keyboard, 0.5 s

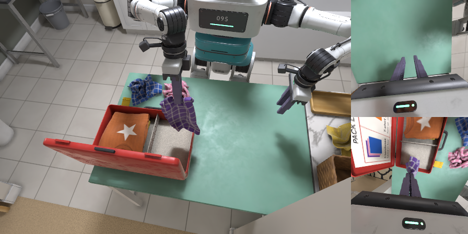R -49 609 426, -2 96 -28, 18 28 94, 3. L 352 780 481, -13 99 2, 19 0 98, 30. Base. Camera 932, -8 86 50, 100 9 0

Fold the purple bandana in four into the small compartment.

R> d66 r1 s19 k2 l2 x3
